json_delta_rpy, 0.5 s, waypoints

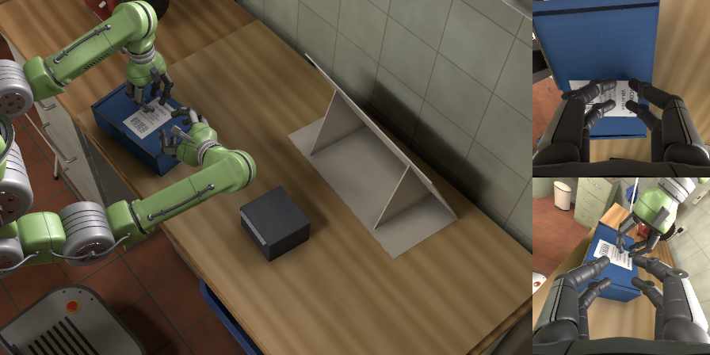R 496 -102 160, 12 92 -36, 86 8 50, 31, tips 18 -23 146, 18 24 146, -18 23 147, -18 -24 146. L 536 44 106, 0 0 -100, 100 -3 0, 15, tips 19 17 146, 18 -14 146, -18 -16 146, -18 15 146. Base. Camera -13 -926 1298, 40 42 -82, 72 -70 0

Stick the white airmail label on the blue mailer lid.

{"right": {"position": {"x": 5.7, "y": -32.2, "z": 7.4}, "rotation": {"roll": -0.4, "pitch": -0.2, "yaw": 2.0}, "grip": 0.24, "thumb": {"thumb_x": 0.0, "thumb_y": 0.7, "thumb_z": 0.2}, "index": {"index_x": 0.0, "index_y": -0.1, "index_z": 0.0}, "middle": {"middle_x": 0.0, "middle_y": -0.1, "middle_z": 0.2}, "ring": {"ring_x": 0.0, "ring_y": 0.1, "ring_z": -0.1}}, "left": {"position": {"x": -36.8, "y": 0.8, "z": -6.7}, "rotation": {"roll": 0.1, "pitch": 0.0, "yaw": 0.0}, "grip": 0.16, "thumb": {"thumb_x": 0.0, "thumb_y": 0.6, "thumb_z": 0.3}, "index": {"index_x": 0.0, "index_y": -4.1, "index_z": 0.6}, "middle": {"middle_x": 0.0, "middle_y": -1.6, "middle_z": 0.3}, "ring": {"ring_x": 0.0, "ring_y": 3.2, "ring_z": 0.9}}}
